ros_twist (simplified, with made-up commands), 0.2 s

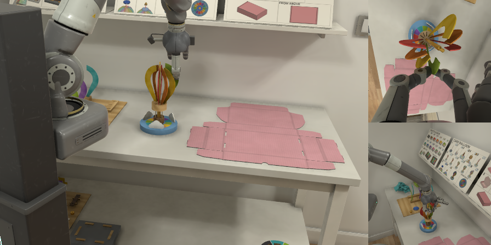R 612 -27 229, 18 6 -98, 86 48 19, 0, tips 0 -6 172, 30 124 156, 0 14 176, -30 126 156. Base. Camera -609 -752 666, 80 45 -41, 51 -86 5

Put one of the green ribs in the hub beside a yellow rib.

twist: {linear: {x: -0.005, y: 0.000, z: -0.001}, angular: {x: 0.04, y: -0.05, z: -0.09}}
gripper: {position: 0.000}
thumb: {thumb_x: 0.000, thumb_y: 0.000, thumb_z: 0.000}
index: {index_x: 0.000, index_y: 0.000, index_z: 0.000}
middle: {middle_x: 0.000, middle_y: 0.000, middle_z: 0.000}
ring: {ring_x: 0.000, ring_y: 0.000, ring_z: 0.000}
cmd_vel: {linear: {x: 0.000, y: 0.000}, angular: {z: 0.00}}
